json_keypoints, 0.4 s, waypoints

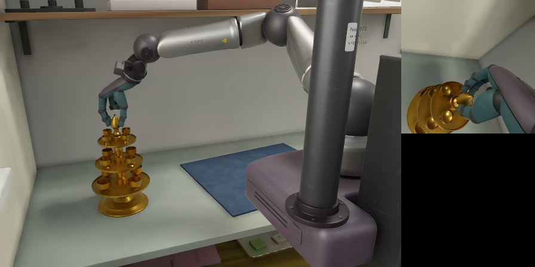R 558 379 272, 0 0 -100, 63 78 0, 23, tips 16 28 125, 24 65 126, 6 66 126, -9 40 66, -21 39 59. Base. Camera -417 456 569, 89 -31 -34, -33 -94 -1
{"arm": {"points": [557.7, 379.5, 391.7, 544.4, 362.3, 271.7, 571.4, 395.5, 271.6], "thumb": [15.8, 27.6, 125.1], "index": [24.1, 64.8, 125.7], "middle": [6.2, 65.9, 125.5], "ring": [-9.5, 40.0, 65.7], "little": [-21.3, 38.7, 59.4]}, "base": [0.0, 0.0, 0.000]}

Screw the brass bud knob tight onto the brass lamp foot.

{"arm": {"points": [558.8, 379.4, 391.2, 546.5, 373.9, 271.2, 570.2, 384.4, 271.1], "thumb": [14.8, 37.8, 122.7], "index": [23.4, 60.6, 124.7], "middle": [6.3, 59.1, 124.4], "ring": [-10.0, 40.3, 61.9], "little": [-20.3, 39.5, 55.6]}, "base": [-0.2, 0.1, 0.000]}
